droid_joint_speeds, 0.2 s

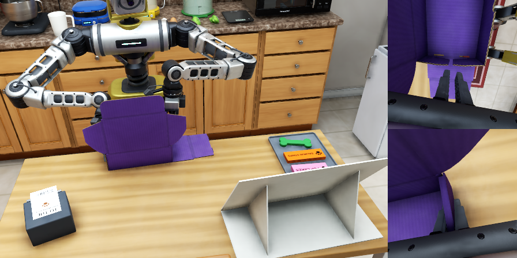R joints 66 41 -90 123 -146 82 -97, 433 -116 25, 53 2 -85, 4 -100 0, 9. L joints 75 41 -74 117 -98 97 -24, 385 124 111, 3 -6 -100, -99 13 -4, 12. Torso joints 388. Base. Camera 1460 74 840, -81 10 -57, 13 99 -3

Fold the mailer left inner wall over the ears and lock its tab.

[0.00, 0.00, 0.00, 0.00, 0.00, 0.00, 0.00, 0.94, -0.16, 0.53, 0.16, 0.28, 0.11, -0.32, -0.89, 0.89, 0.001, 0.000, 0.000, 0.00]
